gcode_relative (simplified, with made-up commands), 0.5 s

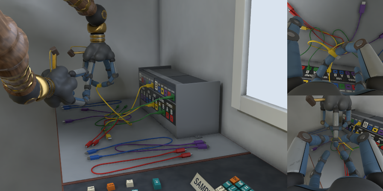R 530 -1 1003, 54 82 -18, 52 -49 -70, 55, tips 0 -37 178, 37 0 179, 0 37 178, -37 0 179. L 630 146 964, 0 0 -100, -83 55 0, 9, tips 0 14 162, 115 0 177, -1 -14 162, -116 0 177. Base. Camera 460 -1056 1209, 27 93 -23, 96 -29 -3

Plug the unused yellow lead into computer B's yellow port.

T1 G91 G1 X65.2 Y92.5 Z-4.5 A0.2 B-0.3 C-0.2 S46.6
T1 M100 (thumb) 0.0 3.7 -0.3
T1 M100 (index) -5.1 0.0 0.0
T1 M100 (middle) 0.0 -4.1 0.1
T1 M100 (ring) 4.1 0.0 0.0
T2 G91 G1 X0.7 Y0.8 Z-0.6 A0.0 B0.0 C0.0 S0.0
T2 M100 (thumb) 0.0 2.1 0.4
T2 M100 (middle) -0.7 -2.2 1.3
M100 (base) 0.0 -0.1 0.0
